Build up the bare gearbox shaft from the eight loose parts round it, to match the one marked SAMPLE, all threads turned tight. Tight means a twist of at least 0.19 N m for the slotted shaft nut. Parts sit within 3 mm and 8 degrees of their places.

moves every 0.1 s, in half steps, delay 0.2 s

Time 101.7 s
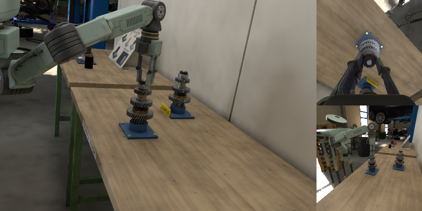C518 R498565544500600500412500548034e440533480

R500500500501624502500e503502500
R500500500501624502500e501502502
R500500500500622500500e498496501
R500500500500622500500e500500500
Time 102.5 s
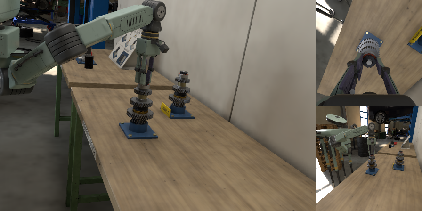C518 R498565543500600500570500571035e441533480

R500500503501630502500e492488503
R500500500500618500500e491488502
R500500500500578500500
hold
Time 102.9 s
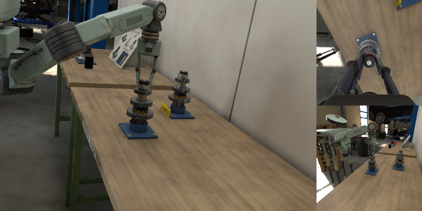C518 R498565544500600500600500492035e440532481

hold
hold
R500500500500504500516
R500498500
hold
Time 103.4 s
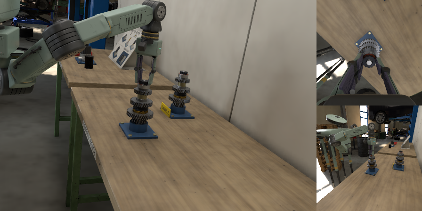C518 R498565544500600500595500470034e439531481

R500494500500500500532
R500484500500498500500
R499468498
R500444490
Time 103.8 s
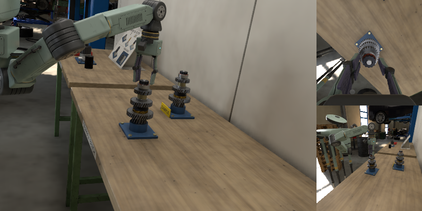C518 R498565544500600500595500468054e439531481

R503428473e494482512
R506444441e488496491
R511474410
R515492392
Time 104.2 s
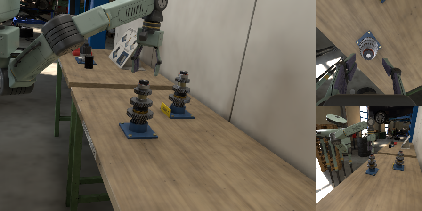C518 R498554541500600500595500469070e438527483

R511496397
R507498422
R505498449
R502498476
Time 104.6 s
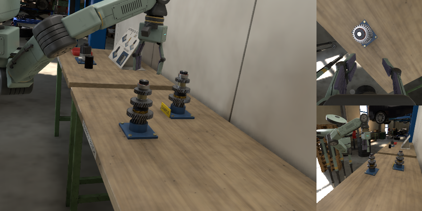C518 R500550522500600501595500469070e433529476

hold
hold
hold
hold
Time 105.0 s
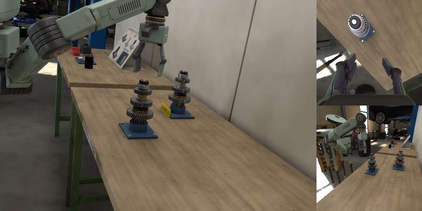C518 R501550515500600500595500469070e431530474

hold
hold
hold
hold
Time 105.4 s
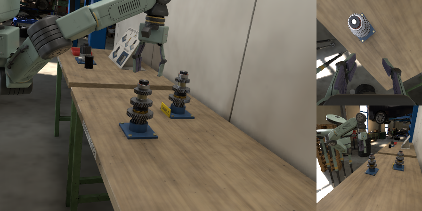C518 R501550515500600500595500469070e431530474

hold
hold
hold
hold
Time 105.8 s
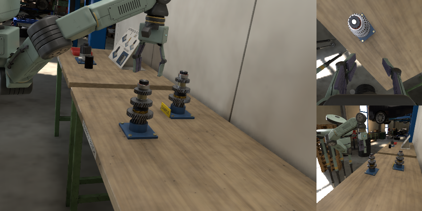C518 R501550515500600500595500469070e431530474

done
